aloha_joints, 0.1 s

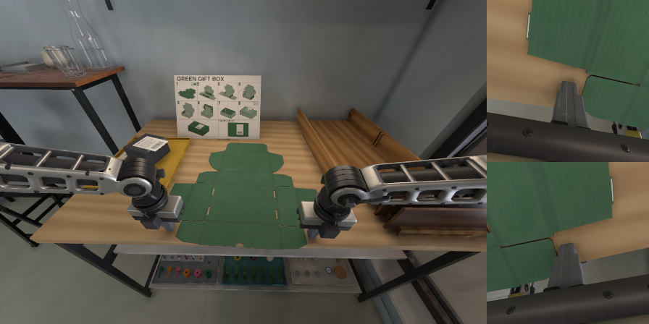R joints 92 53 -115 127 -107 70 -100, 339 -189 13, 6 0 -100, -5 -100 0, 0. L joints 102 52 -125 123 79 -63 69, 359 208 12, 5 0 -100, -6 -100 0, 0. Torso joints 386. Base. Head 0 40. Camera 125 0 449, 76 0 -64, 0 -100 0
[1.777, 0.901, -2.190, 2.145, 1.373, -1.101, 1.199, 0.00, 1.614, 0.919, -2.009, 2.220, -1.859, 1.222, -1.739, 0.00, 0.386, 0.000, 0.000, 0.000, -0.001, 0.700]

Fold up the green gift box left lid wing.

[1.791, 0.904, -2.181, 2.147, 1.391, -1.113, 1.192, 0.00, 1.629, 0.927, -1.999, 2.224, -1.838, 1.234, -1.746, 0.00, 0.387, 0.000, 0.000, 0.000, 0.001, 0.699]
